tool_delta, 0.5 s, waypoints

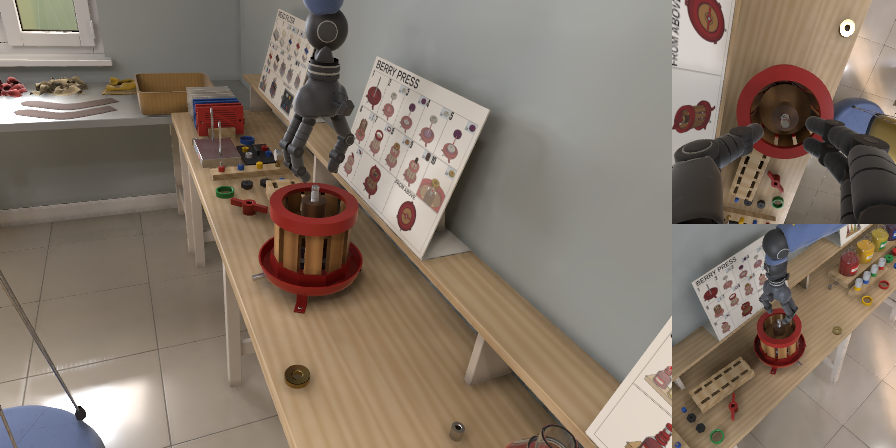R -6 392 901, 0 100 -1, -82 0 -58, 54, tips 0 -39 177, 15 38 178, -15 37 178. Base. Camera 1452, 4 50 86, 100 -8 0

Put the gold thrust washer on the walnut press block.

R501499499500499500580t500451501i500548501m500544503 B500500500
